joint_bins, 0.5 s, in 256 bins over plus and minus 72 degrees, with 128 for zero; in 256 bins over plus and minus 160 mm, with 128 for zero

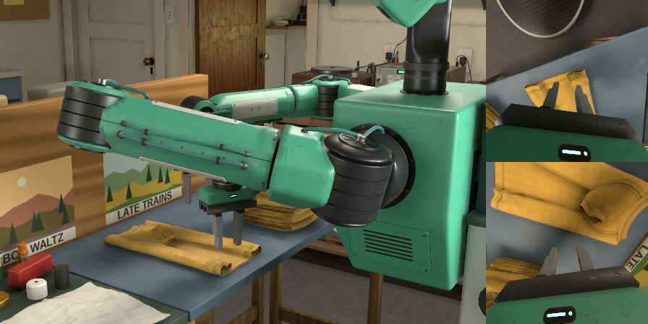R joints 90 28 -91 93 -90 89 -54, 610 -94 91, 0 1 -100, 88 48 0, 37. L joints 103 24 -109 121 92 -71 65, 435 37 65, 1 -2 -100, 49 87 -1, 33. Torso joints 494. Base. Camera -310 1120 579, 53 -81 -25, -84 -55 1

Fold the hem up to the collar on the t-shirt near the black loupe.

127 137 130 149 128 127 231 80 127 136 129 131 127 130 65 76 128 128 128 128
